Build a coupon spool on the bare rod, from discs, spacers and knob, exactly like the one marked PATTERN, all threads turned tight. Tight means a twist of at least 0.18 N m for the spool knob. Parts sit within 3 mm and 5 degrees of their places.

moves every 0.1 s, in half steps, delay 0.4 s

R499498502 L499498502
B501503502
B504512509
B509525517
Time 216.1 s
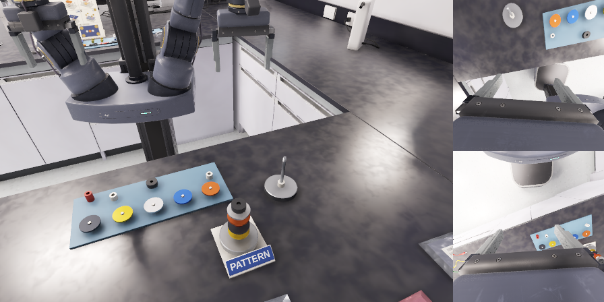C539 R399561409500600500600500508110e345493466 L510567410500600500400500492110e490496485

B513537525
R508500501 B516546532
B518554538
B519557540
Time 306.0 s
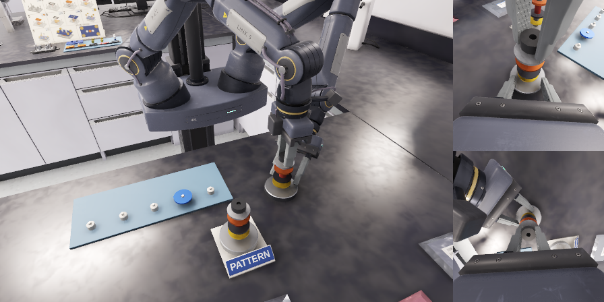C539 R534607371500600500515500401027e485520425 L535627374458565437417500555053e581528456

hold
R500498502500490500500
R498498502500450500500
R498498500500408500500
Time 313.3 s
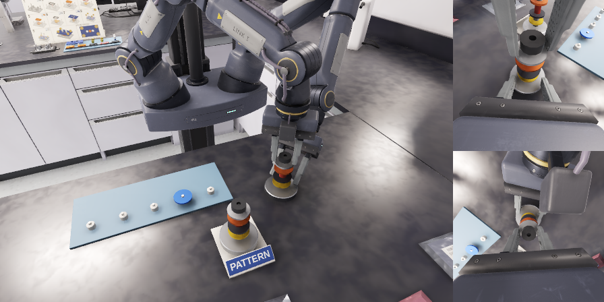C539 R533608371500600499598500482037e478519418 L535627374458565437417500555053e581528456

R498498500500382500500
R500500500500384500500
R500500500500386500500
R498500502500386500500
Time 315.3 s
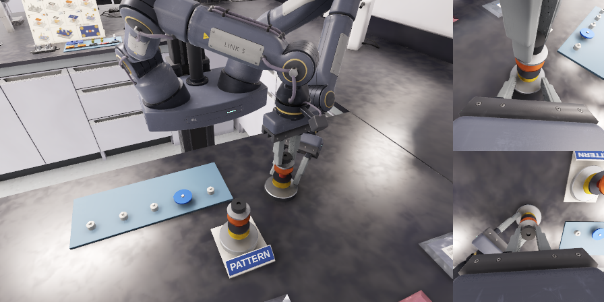C539 R534608371500600500411500455029e463529398 L535627374458565437417500555053e581528456

R498500500500598500500
R498500500500616500500
R496500500500616500500
R496500500500616500500
R496500500500616500500
R496500500500618500500
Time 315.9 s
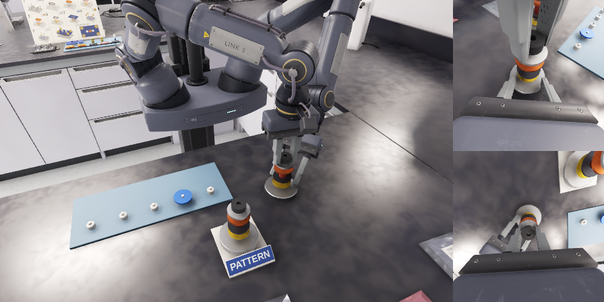C539 R534608371500600500401500489029e464528399 L535627374458565437417500555053e581528456

R496500500500616500500
R496500500500616500500
R496500500500618502500
R496500500500618502500
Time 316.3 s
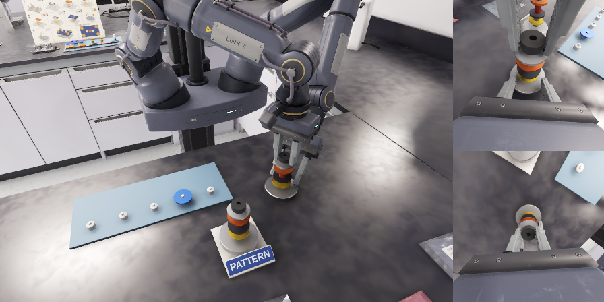C539 R534608371500600500427500569029e467524403 L535627374458565437417500555053e581528456

R496500500500618502500
R496500502500616500500
R496500502500616500500
R496500502500616500500
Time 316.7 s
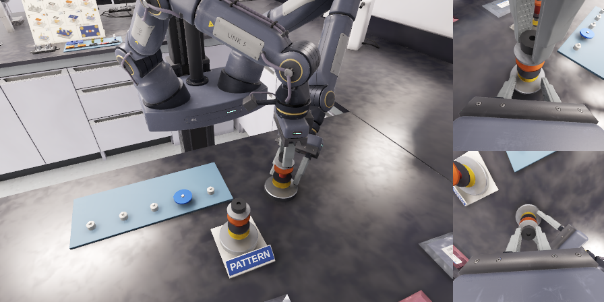C539 R534608371501600500505500600029e470522408 L535627374458565437417500555053e581528456

R496500502500618500500
R496500502500618500500
R496500502502616500500
R496500502502616500500
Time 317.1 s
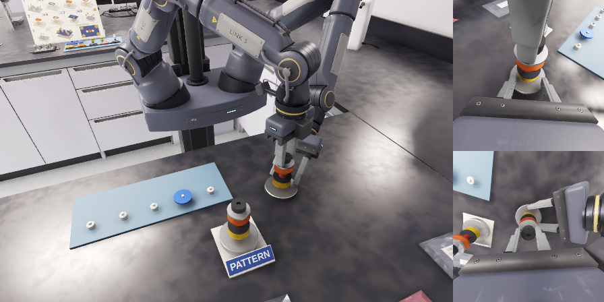C539 R534608371501600500580500560029e474520413 L535627374458565437417500555053e581528456

R496500502500614500500
R498500502500614500500
R498500502500616500500
R498500502500618500500
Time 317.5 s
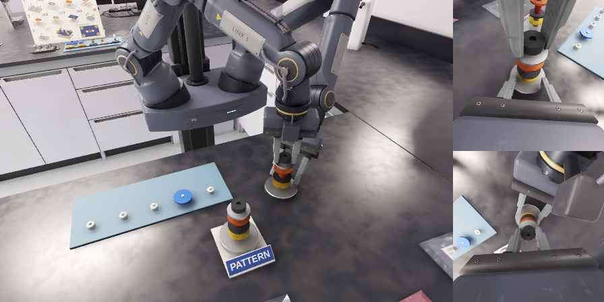C539 R534608371500600500597500476029e478519418 L535627374458565437417500555053e581528456

R498500502500608500510
R498500502500570500508
hold
hold
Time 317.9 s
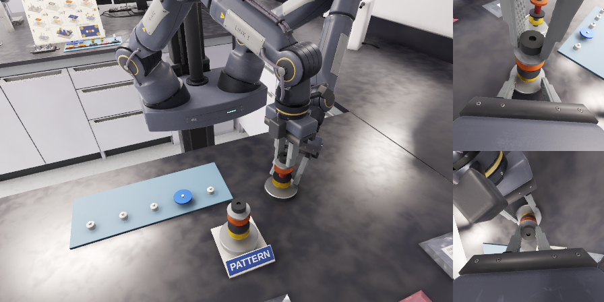C539 R534608371500600500545500411029e483520423 L535627374458565437417500555053e581528456

R498500500500500500500
hold
R498500500500492500500
R498498500500452500500
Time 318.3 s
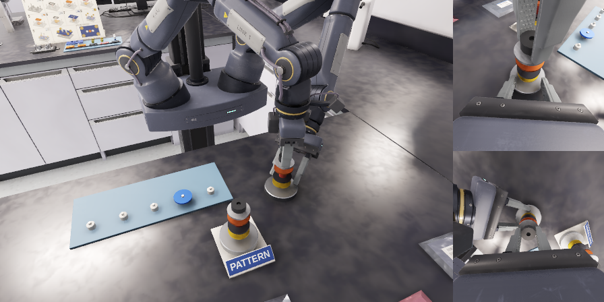C539 R533608371500600500494500400036e486520426 L535627374458565437417500555053e581528456

R498498500500408500500
R498498500500388500500
R498500500500384500500
R498500500500384500500
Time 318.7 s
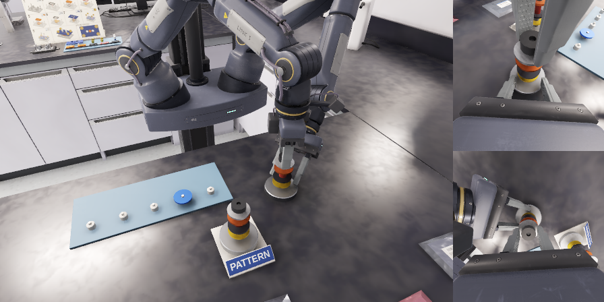C539 R533608371500600500501500400037e486521426 L535627374458565437417500555053e581528456

R498500500500384500500
R498498500500386500500
R498498502500386500500
R498498502500384500500
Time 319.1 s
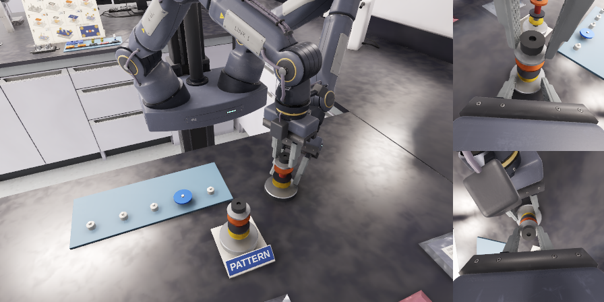C539 R533608371500600500575500434037e481520421 L535627374458565437417500555053e581528456

R498500500500384500500
R498500500500384500500
R500498500500384500500
R498498500500384500500
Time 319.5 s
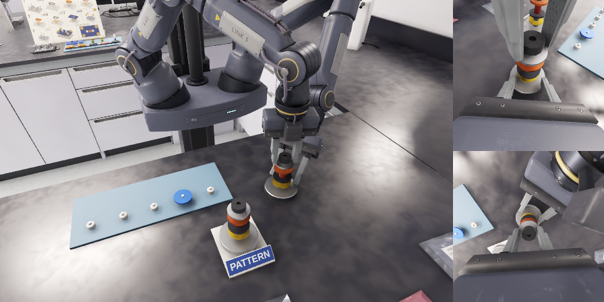C539 R533608371500600500599500514037e477520416 L535627374458565437417500555053e581528456

R498500500500382500500
R498500500500386500500
R500500502500384500500
R498500502500384500500
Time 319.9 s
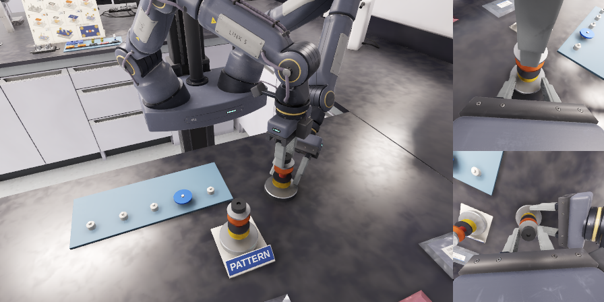C539 R534608371500600500553500585037e472521411 L535627374458565437417500555053e581528456

R498500500500384500500
R498498500500382500500
R500498500500384500500
R498500502500384500500
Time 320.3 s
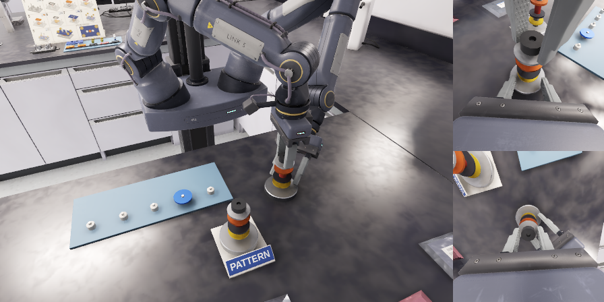C539 R534608371500600500470500595037e469523406 L535627374458565437417500555053e581528456

R498500502500382500500
R498500502500382500500
R498500500500394500481
R500498500500434500500
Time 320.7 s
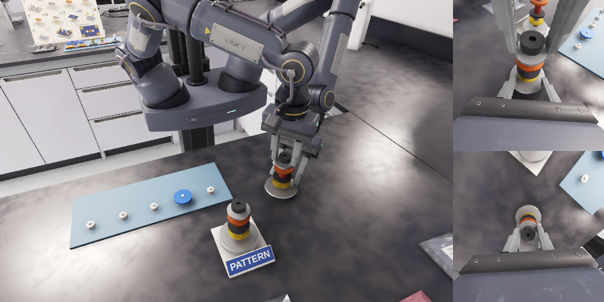C539 R534608371500600500407500538037e465526402 L535627374458565437417500555053e581528456

R500498500500476500500
hold
hold
R498500500500500500500
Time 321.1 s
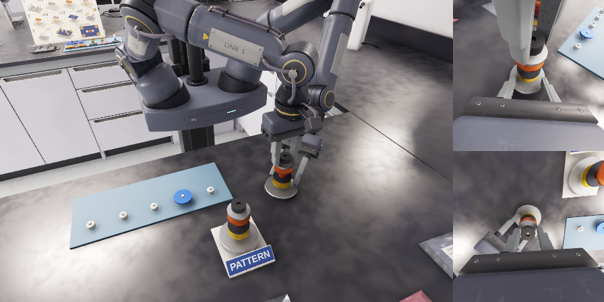C539 R533608371500600500409500459037e463529398 L535627374458565437417500555053e581528456

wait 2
R498500500500544500500
R498500500500586500500
R496500500500602500500
R496500500500604500500
R496500500500604500500
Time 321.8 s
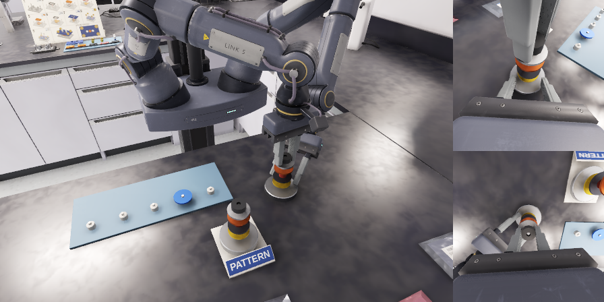C539 R534608371500600500411500455027e463529398 L535627374458565437417500555053e581528456

R496500500500604500500
R496500500500604500500
R496500500500604500500
R496500500500602500500
